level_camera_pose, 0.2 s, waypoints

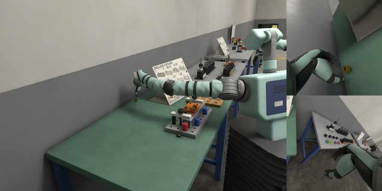R 848 362 1553, 0 100 1, -11 -1 99, 40, tips 13 13 104, 20 66 105, 5 66 105. L -76 529 1470, -33 94 6, -11 3 -99, 47, tips 13 -10 105, 20 -69 105, 5 -69 105. Base. Camera 589, -1 34 94, 100 4 0
R712591638500600501489499599040t500500500i500500500m500500500 L481632617467594506489503401047t500500500i500500500m500500500 B500500500

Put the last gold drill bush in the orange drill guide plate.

L481636617467594506489503401036t500494500i500505500m500505500
